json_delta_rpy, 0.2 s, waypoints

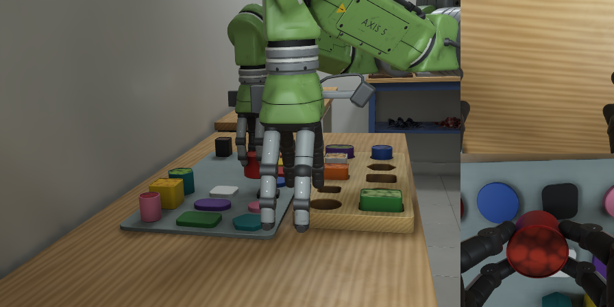R 484 61 80, 1 0 -100, 0 100 0, 36, tips 19 -26 146, 18 26 146, -18 26 146, -18 -26 146. L 341 459 138, 0 0 -100, 0 100 0, 126, tips 18 74 147, 18 -74 147, -18 -74 147, -18 74 147. Base. Camera 244 1045 342, 28 -93 -24, -96 -27 -5

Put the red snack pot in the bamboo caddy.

{"right": {"position": {"x": -42.0, "y": 33.1, "z": 0.4}, "rotation": {"roll": 0.1, "pitch": 0.3, "yaw": 0.0}, "grip": 0.17, "thumb": {"thumb_x": -0.3, "thumb_y": 11.8, "thumb_z": -3.3}, "index": {"index_x": 0.0, "index_y": -17.9, "index_z": -5.9}, "middle": {"middle_x": 0.0, "middle_y": -17.0, "middle_z": -5.0}, "ring": {"ring_x": 0.0, "ring_y": 17.5, "ring_z": -5.7}}, "left": {"position": {"x": -0.2, "y": 0.0, "z": 0.0}, "rotation": {"roll": 0.0, "pitch": -0.1, "yaw": 0.0}}}
